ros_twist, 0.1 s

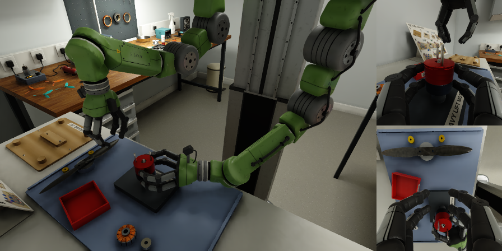R 482 -268 161, 0 0 -100, -100 -2 0, 36, tips 18 -26 147, 18 26 147, -18 26 147, -18 -25 147. L 467 -148 85, 51 -86 0, -86 -51 0, 50, tips 19 32 146, 18 -34 146, -18 -34 146, -18 33 145. Base. Camera 784 213 549, -69 -46 -56, -56 83 0

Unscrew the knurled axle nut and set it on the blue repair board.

right_twist: {linear: {x: 0.000, y: 0.000, z: 0.000}, angular: {x: 0.00, y: 0.00, z: 0.00}}
right_gripper: {position: 0.037}
right_thumb: {thumb_x: 0.000, thumb_y: 0.000, thumb_z: 0.000}
right_index: {index_x: 0.000, index_y: 0.000, index_z: 0.000}
right_middle: {middle_x: 0.000, middle_y: 0.000, middle_z: 0.000}
right_ring: {ring_x: 0.000, ring_y: 0.000, ring_z: 0.000}
left_twist: {linear: {x: 0.001, y: 0.001, z: 0.044}, angular: {x: 0.00, y: 0.00, z: 0.00}}
left_gripper: {position: 0.035}
left_thumb: {thumb_x: 0.000, thumb_y: 0.000, thumb_z: 0.000}
left_index: {index_x: 0.000, index_y: 0.000, index_z: 0.000}
left_middle: {middle_x: 0.000, middle_y: 0.000, middle_z: 0.000}
left_ring: {ring_x: 0.000, ring_y: 0.000, ring_z: 0.000}
cmd_vel: {linear: {x: 0.000, y: 0.000}, angular: {z: 0.00}}
